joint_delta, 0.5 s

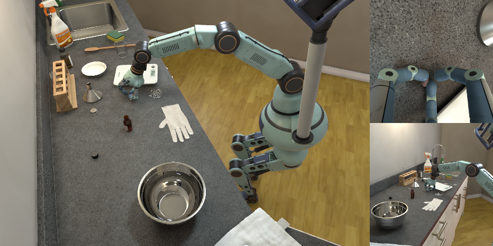R joints -14 41 54 -3 51 63, 700 170 5, 38 9 -92, 63 -76 18, 12, tips 0 -14 133, 12 7 133, -12 7 132. Torso joints 161. Camera 231 1058 838, 15 -67 -73, -98 -20 -1

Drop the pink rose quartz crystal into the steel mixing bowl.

R499474540499530496500t500500500i500500500m500499500
